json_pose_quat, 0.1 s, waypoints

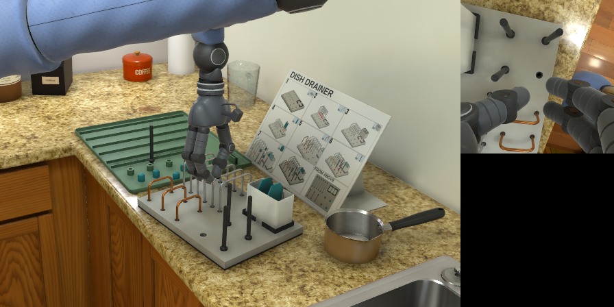R 545 -411 181, -12 -12 -99, -99 12 10, 16, tips 0 -20 177, 15 19 178, -15 18 178. Base. Camera -488 -1189 839, 74 52 -43, 59 -81 4
{"arm": {"position": [0.545, -0.411, 0.181], "rotation": [0.086, 0.664, -0.743, 0.006], "gripper": 0.016, "thumb": [0.000, -0.020, 0.177], "index": [0.015, 0.019, 0.178], "middle": [-0.015, 0.018, 0.178]}, "base": [0.000, 0.000, 0.000]}

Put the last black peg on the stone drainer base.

{"arm": {"position": [0.582, -0.343, 0.185], "rotation": [0.085, 0.668, -0.739, -0.001], "gripper": 0.015}, "base": [0.000, 0.000, 0.001]}
